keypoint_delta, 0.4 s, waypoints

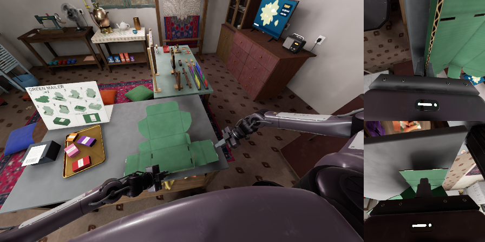R 216 650 334, -58 81 -11, 17 0 -98, 0. L -82 688 186, 49 77 41, -21 -36 91, 3. Base. Head -15 52. Camera 1522, 1 78 62, 100 -1 0

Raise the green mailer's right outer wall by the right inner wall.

R520546504518510501518510501 L496497500507497496505494504 B500500500
